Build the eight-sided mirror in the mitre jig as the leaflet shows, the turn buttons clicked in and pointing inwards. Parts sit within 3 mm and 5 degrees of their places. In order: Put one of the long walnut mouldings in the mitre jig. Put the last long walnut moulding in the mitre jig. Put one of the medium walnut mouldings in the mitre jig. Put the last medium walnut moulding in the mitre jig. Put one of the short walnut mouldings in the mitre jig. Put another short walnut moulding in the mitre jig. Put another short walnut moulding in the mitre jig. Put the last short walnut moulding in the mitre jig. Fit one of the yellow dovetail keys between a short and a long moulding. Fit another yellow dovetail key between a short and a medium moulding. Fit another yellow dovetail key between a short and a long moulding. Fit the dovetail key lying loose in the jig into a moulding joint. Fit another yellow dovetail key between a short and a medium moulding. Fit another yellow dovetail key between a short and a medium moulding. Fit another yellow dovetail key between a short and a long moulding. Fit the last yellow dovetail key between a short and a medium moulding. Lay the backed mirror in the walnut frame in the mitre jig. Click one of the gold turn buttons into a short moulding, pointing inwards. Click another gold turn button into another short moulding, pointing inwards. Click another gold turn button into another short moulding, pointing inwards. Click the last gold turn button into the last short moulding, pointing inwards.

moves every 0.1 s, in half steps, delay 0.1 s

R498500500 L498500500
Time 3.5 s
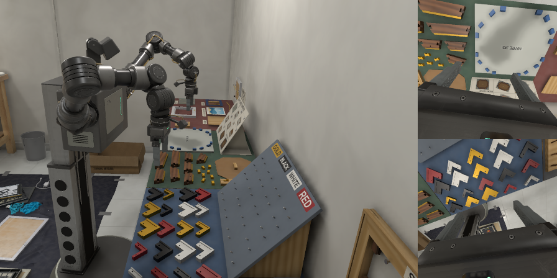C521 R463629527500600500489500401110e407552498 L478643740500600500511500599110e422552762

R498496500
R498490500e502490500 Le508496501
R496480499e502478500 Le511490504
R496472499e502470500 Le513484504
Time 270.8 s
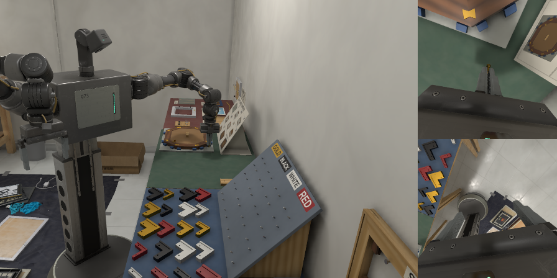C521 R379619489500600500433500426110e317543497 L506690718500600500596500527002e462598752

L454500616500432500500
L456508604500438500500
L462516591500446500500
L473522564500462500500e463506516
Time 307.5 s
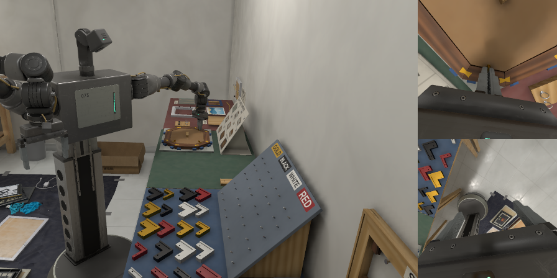C521 R378619489500600500433500426110e317543497 L493700801500600500426500567003e455606756

hold
hold
L497500495
hold
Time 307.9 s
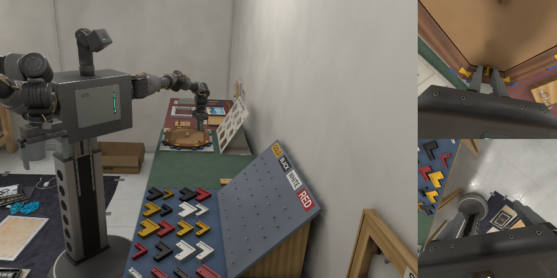C521 R379619490500600500433500426110e317543497 L493700801500600500426500567022e455606756

L497490495
L497480493
L502472476500502500500
L510468453500506500500
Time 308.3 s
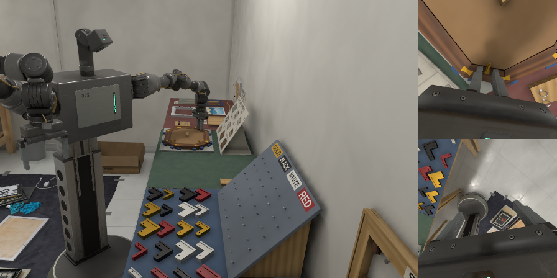C521 R379619489500600500433500426110e317543497 L494696798500600500427500568022e453603757

L522474420500510500500
L533484390500514500500
L542492373500516500500
L544496370500516500500e517490495
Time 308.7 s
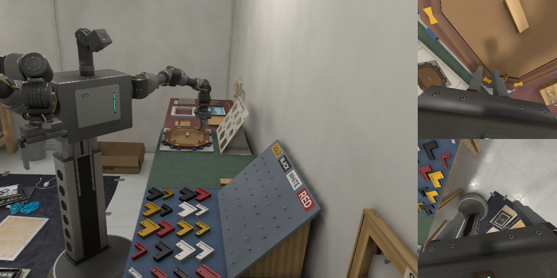C521 R378619489500600500433500426110e317543497 L500693779500600501433499574022e447600759

L542500371498516500500e529490487
L540500369498516500500
L540500371498516500500
L542500369498516500500
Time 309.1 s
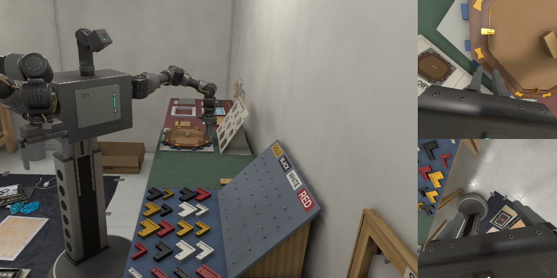C521 R379619489500600500433500426110e317543497 L511693749500600501444500583022e454599757

L542500373500516500500
L542500371500518500500
L542500373498518500500
L542498373498516502500
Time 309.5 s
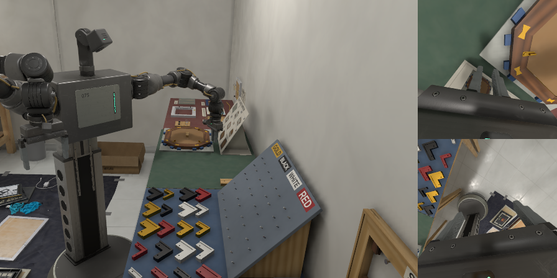C521 R379619489500600500433500426110e317543497 L519693726500600500453500588022e468600748

L544498372500516500500
L546500374500516500500
L547500376500516500500
Re504498501 L551500379498516500500e576500409
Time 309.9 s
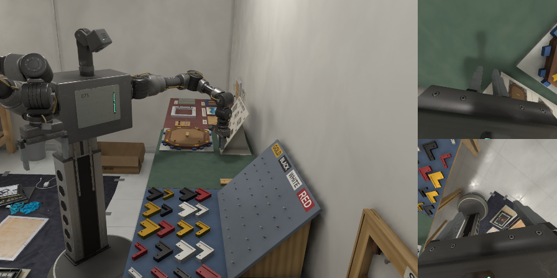C521 R379620489500600500433500426110e317543497 L530693699500600501464499593022e485601733

L555500381498516500500e574496399
L558496386500516500500e567498390
L558500384500516500500e560504382
L560500382500516498500e554500375
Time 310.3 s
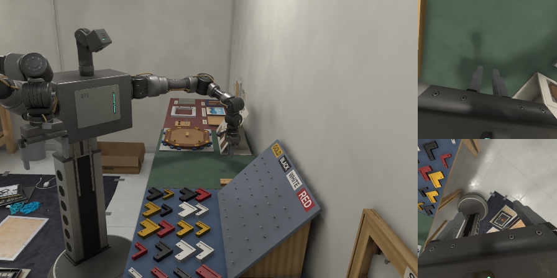C521 R379619489500600500433500425110e317543497 L542693674499600500475500597022e500601710

L560498382500516498500
L563496381500516498500
L562500385500516500500
L561504389500516500500
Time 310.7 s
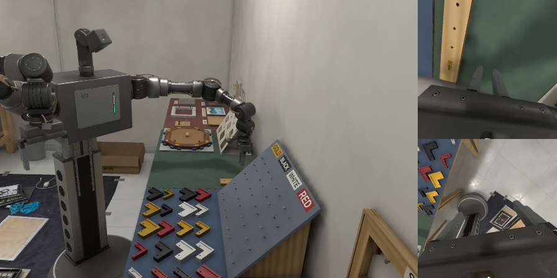C521 R379619489500600500433500426110e317543497 L556693649499600501487499599022e508602680

L552512407500514498500e495522327
L541518428500510498500e477540336
L531516450498508498500e471554373
L518520468e474554425
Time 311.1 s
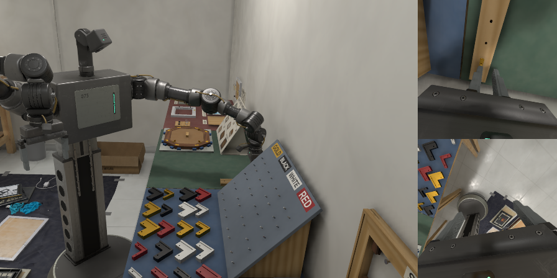C521 R379620489500600500433500426110e317543497 L565696632499600500495500600022e505610647

L508520489500502498500e483536471
Le494518489
hold
hold
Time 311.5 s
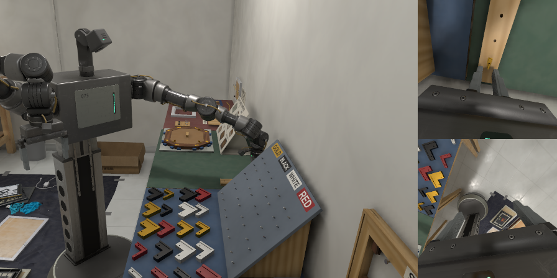C521 R379619489500600500433500425110e317543497 L567699630500600500496500600022e503614643

L496500501
hold
hold
L495500507
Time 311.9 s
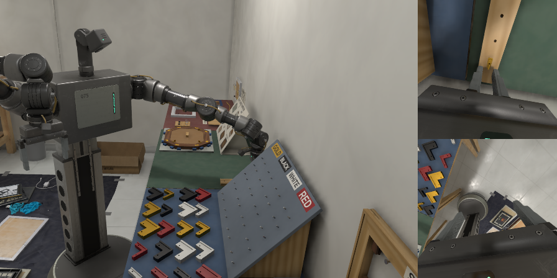C521 R379619489500600500433500426110e317543497 L567699630500600500496500600022e503615643

hold
L497498506
hold
L496498501
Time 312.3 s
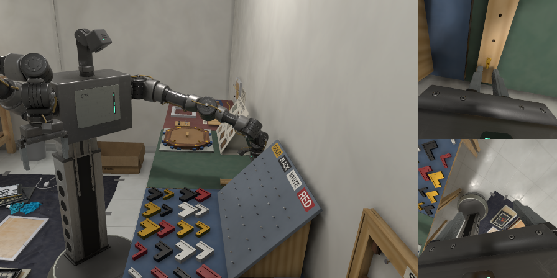C521 R379619489500600500433500426110e317543497 L567699631500600500496500600022e503614643

hold
L491504503500500500492
L484512501
L480520501500498500500
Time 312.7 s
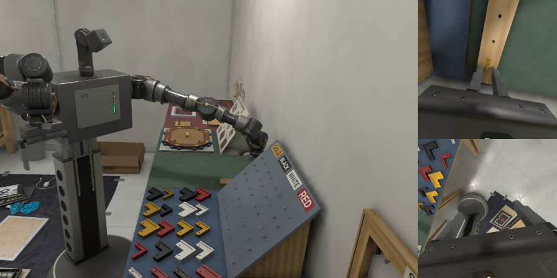C521 R379619489500600500433500426110e317543497 L566700631500600500496500600014e503614644

L482522501
L488518500
hold
hold
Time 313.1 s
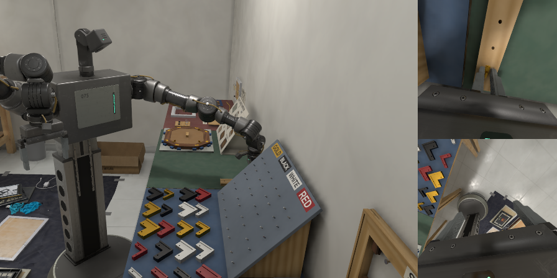C521 R379619489500600500433500426110e317543497 L564704631500600500495500600014e503616645

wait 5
L496498501500500500486
hold
hold
hold
L498498502
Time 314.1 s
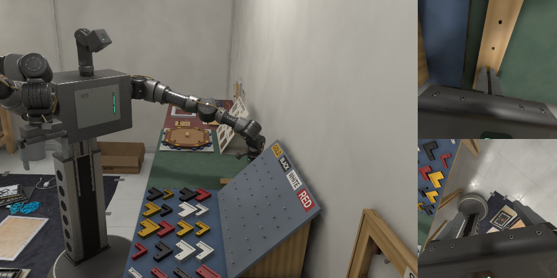C521 R379619489500600500433500426110e317543497 L564704631499600500495500600003e503616644

hold
L496494501
L496486501
L496474501
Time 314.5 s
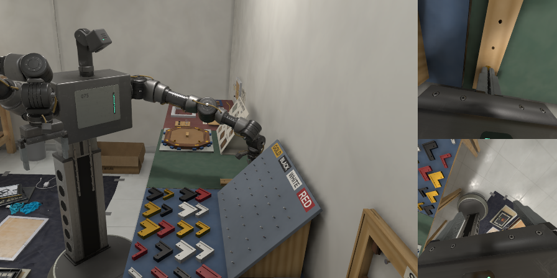C521 R379619489500600500433500426110e317543497 L564703631499600500495500600002e504615645

L495462503
L485458516
L472460534500504500500
L465456549498508500500
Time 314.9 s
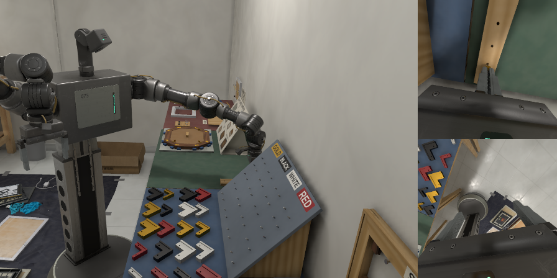C521 R379620489500600500433500426110e317543497 L562696633500600501495499600002e507607657

L456464568498510500500
L442478590500512500500e495468647
L430492602500514502500e484472645
L421500608500514502500e470484643
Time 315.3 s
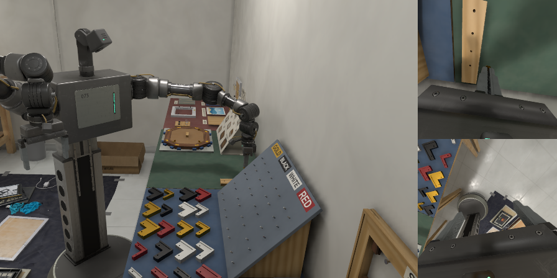C521 R379619489500600500433500425110e317543497 L553690648501600500503500600002e507600689

L420502612500514502500e463494636
L422500613500516502500e450498625
L422502615500516502500e445502621
L422500611500514502500e439504611
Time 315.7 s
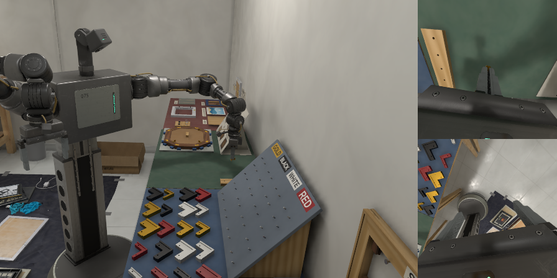C521 R379619489500600500433500426110e317543497 L535690674501600500515500599002e497599717

L422500613500514502500e429504608
L425500609500516500500e422506598
L424500613500516500500
L424500611502514500500
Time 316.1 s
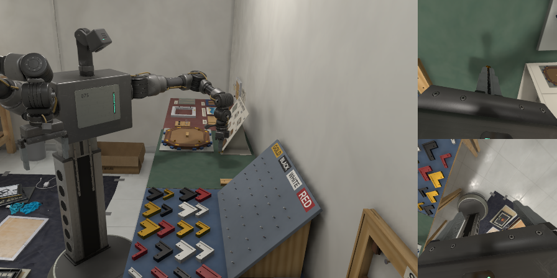C521 R379619489500600500433500426110e317543497 L521690695501600500525500597002e479600739

L425500609502514502500e408494576
Re502500500 L424500611500516502500e407472567
L426498611500516500500
L424498613500514500500
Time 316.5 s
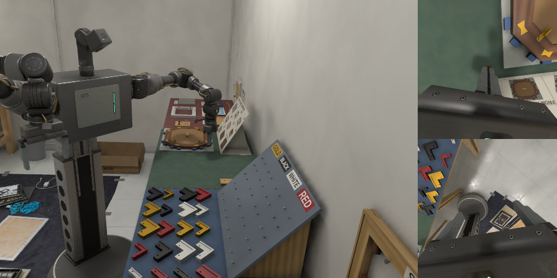C521 R379619489500600500433500425110e317543497 L503690721500600500537500593002e458596754

L424498611500514500500
L424500611500514500500
L427500609500514500500e406482529
L426500611500516500500e407486523
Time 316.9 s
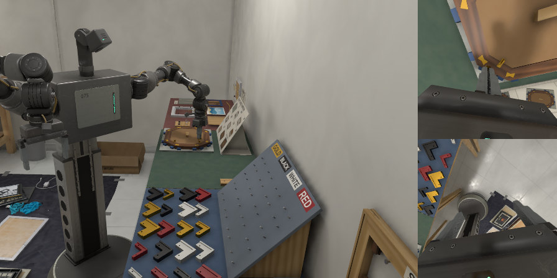C521 R379619489500600500433500426110e317543497 L490690741500600500545500589002e437591762

L425500609500516498500
L422500611502516498500
L425498609502514500500
L425496609502514500500
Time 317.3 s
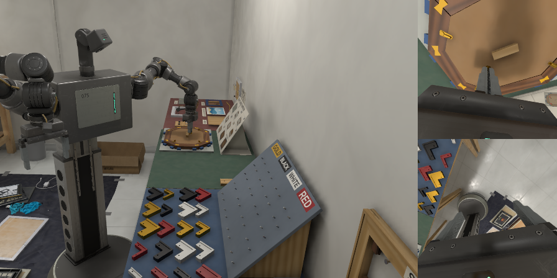C521 R379619490500600500433500425110e317543497 L472690768500600500556500583002e420587764

L425496607500516500500e451496502
L423500609500516500500e461502502
L430508600502514500500e482506501
L440514589502512500500e494510501
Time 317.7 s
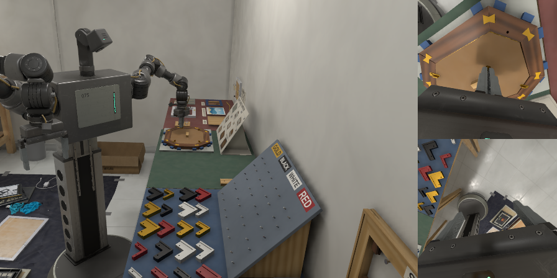C521 R378619489500600500433500426110e317543497 L458690788500600499564500577002e412586765

L459522564500510500500e502520502
L476526534e508524503
L490522510e512518502
L496510499502500500500
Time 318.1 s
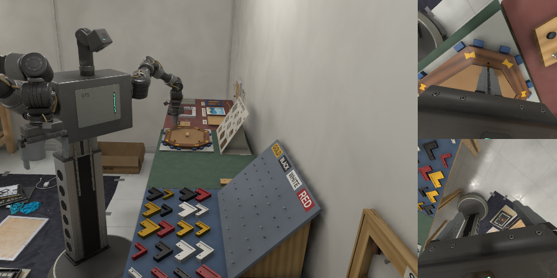C521 R379619490500600500433500425110e317543497 L451695800500600499568501573002e412589765

hold
hold
hold
hold
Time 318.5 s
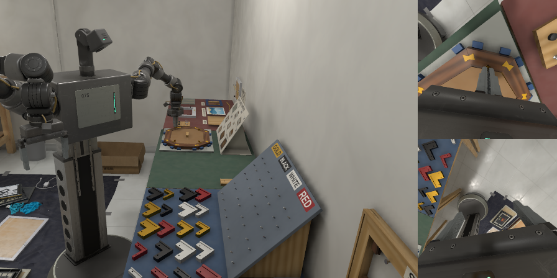C521 R379619489500600500433500426110e317543497 L451696800500600500568500573002e412589765

hold
L501500496
hold
hold
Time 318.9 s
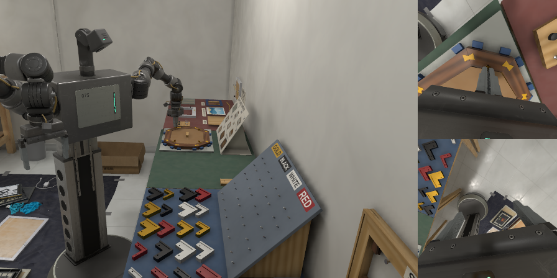C521 R379619489500600500433500426110e317543497 L451696799500600500568500573002e412589765

L498500498
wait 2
L498500500
L498502500
L498506500
L498506500
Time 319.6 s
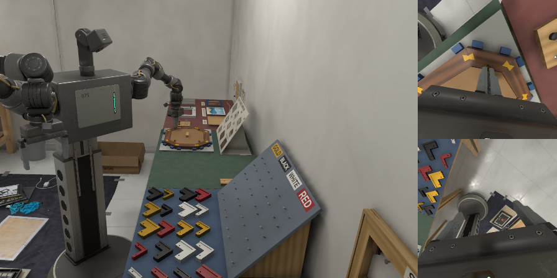C521 R379619489500600500433500426110e317543497 L451697799500600500568500573002e412590765

L498506498
L498506498
L498506498
L498506500
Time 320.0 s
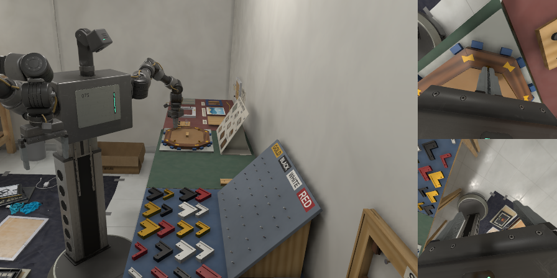C521 R379619489500600500433500426110e317543497 L451698799500600500568500573002e412591765

L498506500
L498506498
L498504498
hold
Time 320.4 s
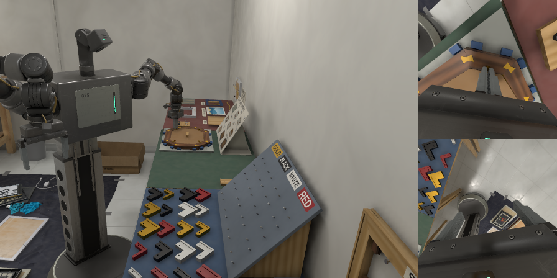C521 R378619489500600500433500426110e317543497 L451699800500600500568500573002e413592765

hold
L498514498
L498524498
L498532500
L498540500
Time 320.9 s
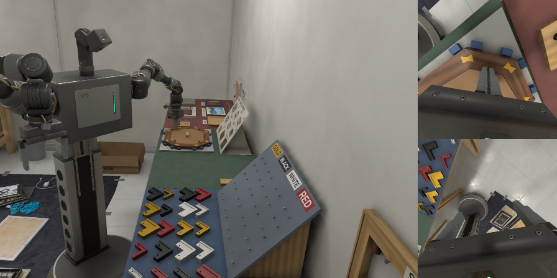C521 R378620488500600500433500426110e317543497 L451699799501600501568499573003e413593765

L498540500
hold
hold
hold
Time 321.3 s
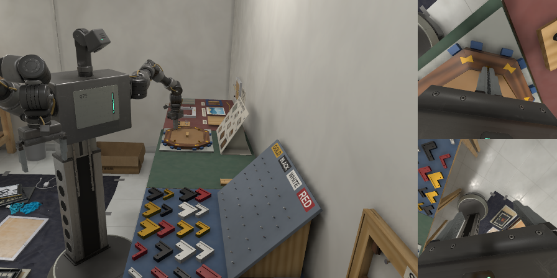C521 R378620488500600500433500425110e317543497 L451700799501600501568499573003e414594765

L498520500
L498504500
L498500500
hold
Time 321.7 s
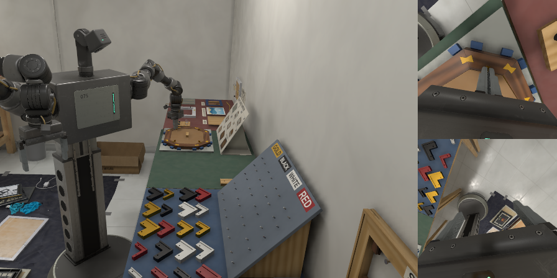C521 R379619489500600500433500425110e317543497 L451700799500600500568500573002e413593765

hold
hold
L496500497502500500540
L496500497500500500540
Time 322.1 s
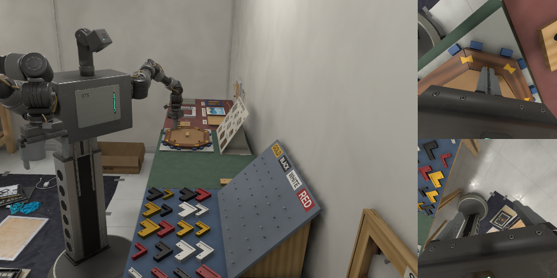C521 R379619489500600500433500426110e317543497 L451700800500600500568500573002e413592765

L498500498500500500540
L498500500500500500540
L498500498500500500529
hold
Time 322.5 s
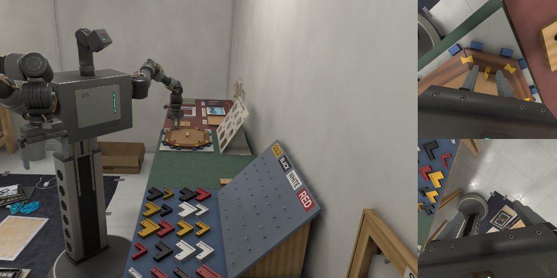C521 R379619489500600500433500426110e317543497 L451700800500600500568500573042e413592765

hold
hold
L498498500
L498492500
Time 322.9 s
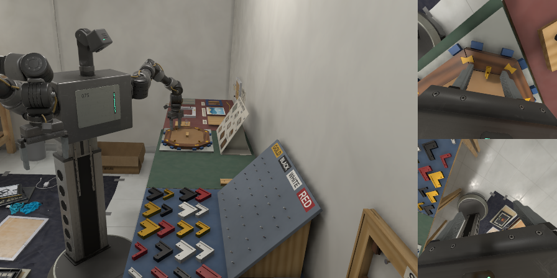C521 R379619489500600500433500426110e317543497 L451700799500600500568500573060e413592765

L498482498
L499462494
L500444486
L512434455
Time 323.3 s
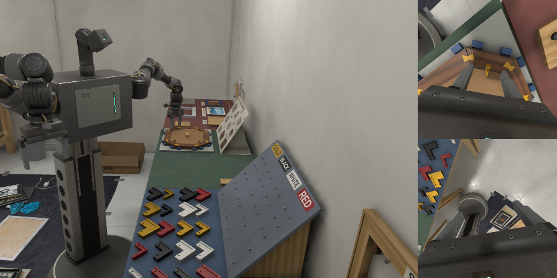C521 R379619489500600500433500426110e317543497 L451694799500600500568500573060e411586765

L521434422
L528454393
L533480378
L537496374
